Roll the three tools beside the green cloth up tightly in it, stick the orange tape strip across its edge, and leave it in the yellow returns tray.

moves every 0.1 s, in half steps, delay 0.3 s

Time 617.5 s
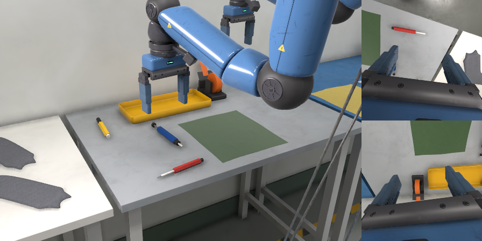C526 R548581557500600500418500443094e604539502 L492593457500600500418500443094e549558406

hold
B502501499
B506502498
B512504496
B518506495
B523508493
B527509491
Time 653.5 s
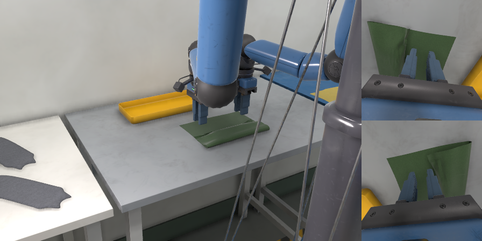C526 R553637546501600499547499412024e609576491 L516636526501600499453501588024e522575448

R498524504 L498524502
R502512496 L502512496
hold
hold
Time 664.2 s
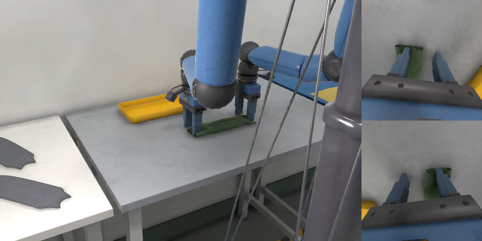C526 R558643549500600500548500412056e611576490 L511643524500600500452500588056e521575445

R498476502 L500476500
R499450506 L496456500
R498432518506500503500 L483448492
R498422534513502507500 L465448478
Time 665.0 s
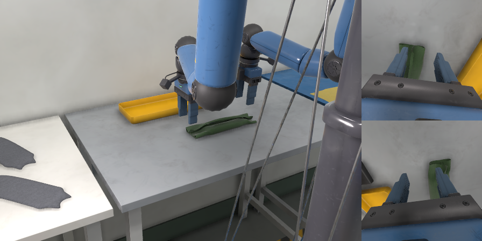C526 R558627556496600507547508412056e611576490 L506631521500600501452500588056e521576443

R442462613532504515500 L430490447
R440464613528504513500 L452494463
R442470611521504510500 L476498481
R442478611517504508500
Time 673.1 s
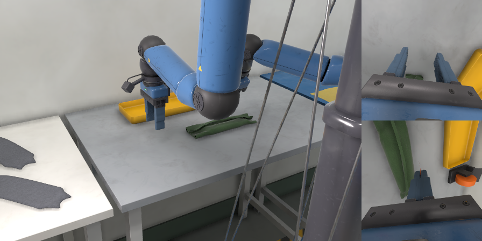C526 R536620534476586544455450574001e625576481 L482627502500600500452500588056e521576433

hold
hold
R500498500
hold
R500498500
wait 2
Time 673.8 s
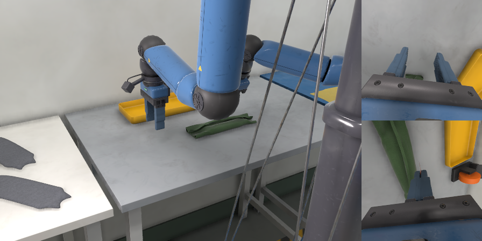C526 R536620534476587544458450576001e625576481 L482627502500600500452500588056e521576433

R502520500
R502538498500502500500
R505542489
R508536483
R514532476
R513528474
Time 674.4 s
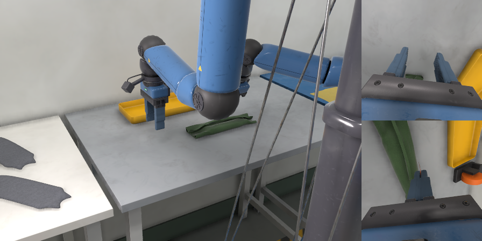C526 R537624534477587544458450576001e626576481 L482627502500600500452500588056e521576433

R512528479494500499500
R510528483487500495500
R507522489481500490500
R503518494474500487500
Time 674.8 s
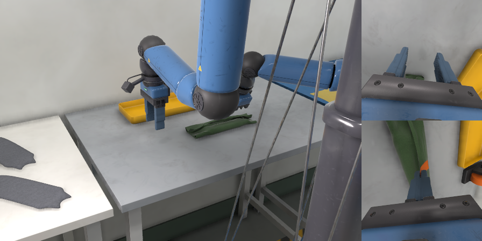C526 R539632529477587544459450576001e629575480 L482627502500600500452500588056e521576433

R500512498470500483500
R500508498468500483500
R500508500468500483500
R500508500470500483500
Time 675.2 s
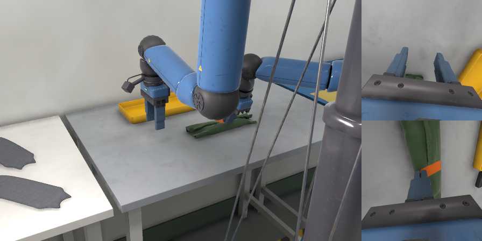C526 R541637526483593532456464582001e626576481 L482627502500600500452500588056e521576433

R500506500474500487500
R500506500481500490500
hold
hold
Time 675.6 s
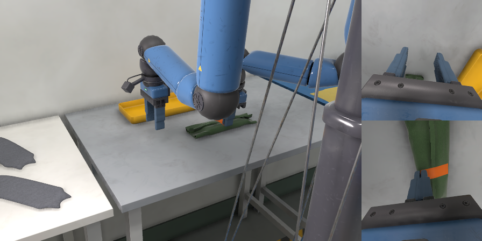C526 R540639526495600509452490587001e614576485 L482627502500600500452500588056e521576433

hold
R502506498500500500523
R504506496
R505506493
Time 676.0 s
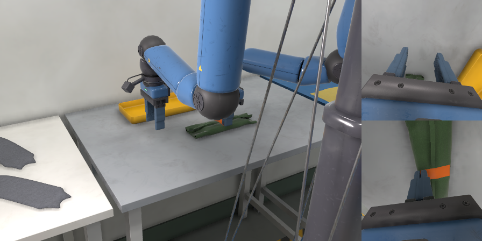C526 R540639526500600500452500588001e610576487 L482627502500600500452500588056e521576433

R505506489
R507506489
hold
R502506498
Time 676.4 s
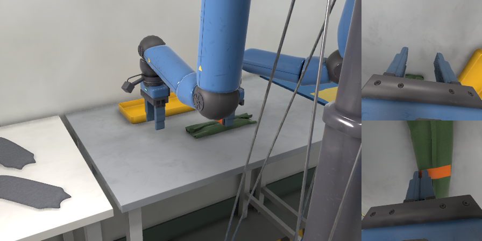C526 R541639525500600500452500588012e611576487 L482627502500600500452500588056e521576433

hold
hold
hold
hold
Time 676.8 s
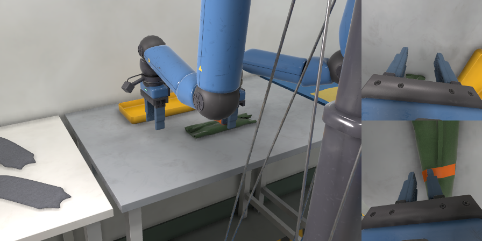C526 R541639524499600500452499588024e612576486 L482627502500600500452500588056e521576433

R502494500
R504490498
R507494491
R508502485
R507512487
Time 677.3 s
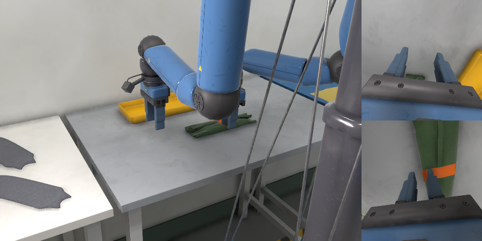C526 R542639524500600500452500588024e612576486 L482627502500600500452500588056e521576433

R504518496
R500514500
R502510498
R502494498
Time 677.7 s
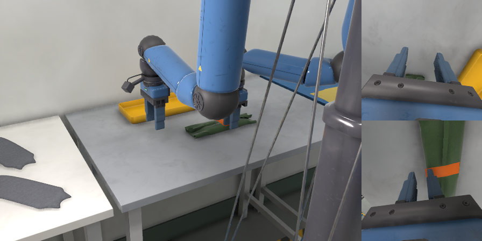C526 R543639522500600500452500588024e614576485 L482627502500600500452500588056e521576433

R502478500
R498478502
R500490500
hold
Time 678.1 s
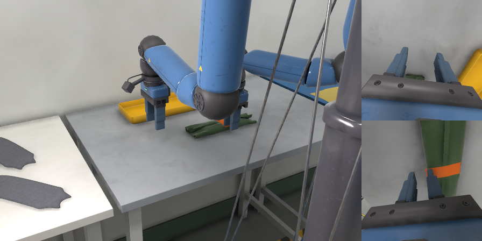C526 R543639522499600501452499588024e614576485 L482627502500600500452500588056e521576433

hold
R490500521500500500476
R478502541
R475502545
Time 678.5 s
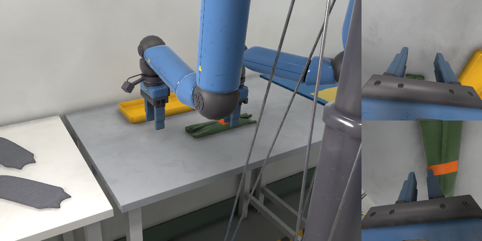C526 R543636522500600500452500588024e614576485 L482627502500600500452500588056e521576433

R478504539
R488516523
R499528506
R502522498
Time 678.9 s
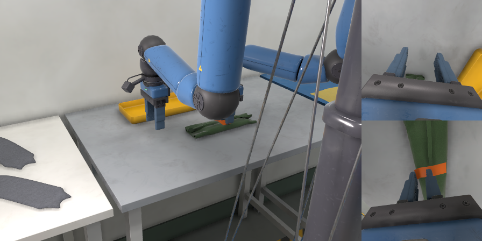C526 R539636529500600500452500588013e609576489 L482627502500600500452500588056e521576433

R502506498
R502494498
R500480502
R490484517
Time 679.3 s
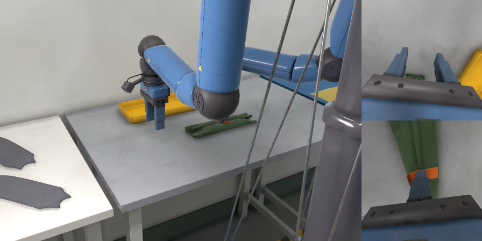C526 R538640532500600500452499588000e606575490 L482627502500600500452500588056e521576433

R483498532
R488516523
R497526506
R500520500
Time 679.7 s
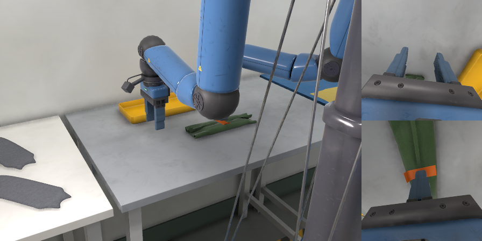C526 R537637533500600500452500588000e605575491 L482627502500600500452500588056e521576433

R500504500
R502484498
R500464500
R498470500
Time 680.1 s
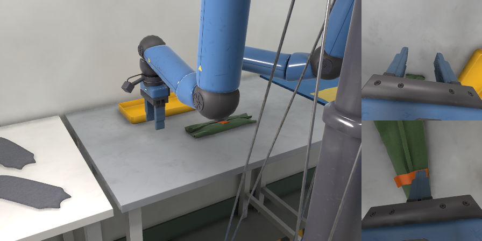C526 R535640536500600500452500588000e602575493 L482627502500600500452500588056e521576433

R500488500
hold
hold
R516488502500500500540 L524502514500500500536
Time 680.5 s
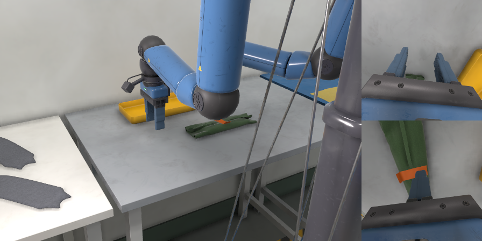C526 R535635536500600500452500588000e603575493 L482627502500600500452500588056e521576433

R533476504500500500540 L551506529
R554478512500500500540 L575508540
R569486523500500500540 L590508547
R575494526500500498540 L596508548
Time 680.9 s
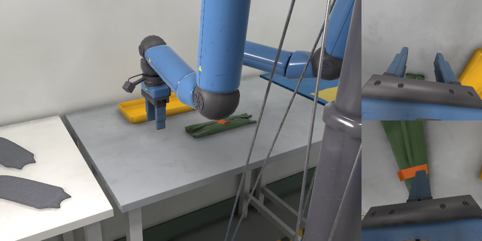C526 R537634536500600500452500588000e604575492 L484628503500600500452500588056e521576433

R571498526500500498540 L592508548
R557500522500500500540 L575506542
R540500514500500500540 L555504528
R521498508500500498531 L530502515
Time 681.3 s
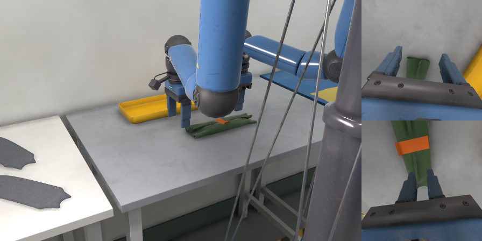C526 R550631541500600500452500588032e611576489 L502630513500600500452500588086e521576436

R506500501
hold
hold
hold
